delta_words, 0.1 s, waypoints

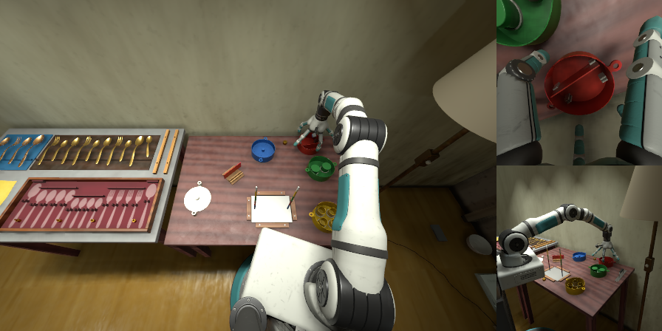R 352 773 678, 0 100 0, -19 0 98, 145, tips 0 -80 147, 112 -37 130, 47 65 147, -47 65 147, -112 -37 129. Base. Camera 847, 0 84 54, 100 0 0

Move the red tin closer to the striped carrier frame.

R right 1 down 14 near 1 tipaway 0 open 1t500501500i501500499m500501500r500500500l500500500 B500500500
